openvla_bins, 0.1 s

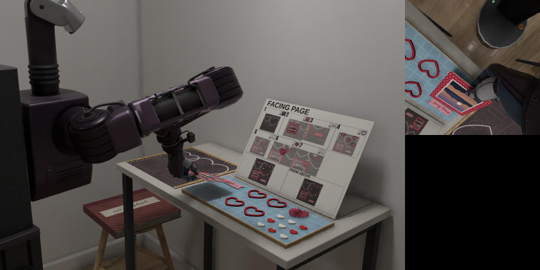R -22 119 1334, 67 34 66, -40 91 -7, 0, tips 13 37 104, 13 48 105, 5 38 53, -9 35 47, -18 35 43. Base. Camera 564, 1 -96 -27

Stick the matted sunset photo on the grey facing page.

122 124 128 128 128 128 0 128 128 128 128 128 128 128 128 128 128 128 128 128 128 128 128 128 128
